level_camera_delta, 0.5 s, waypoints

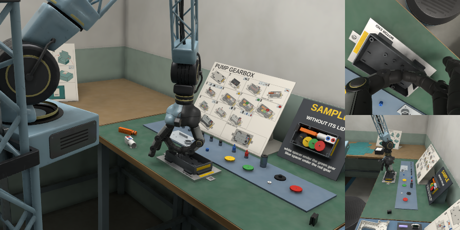R 60 533 1200, 1 100 0, -96 1 28, 0, tips 0 -12 158, 30 95 177, 0 8 160, -30 95 177. Camera 579, 2 32 95, 100 -5 0

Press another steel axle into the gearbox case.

R500506500t500510493i500500500m500484489r500500500
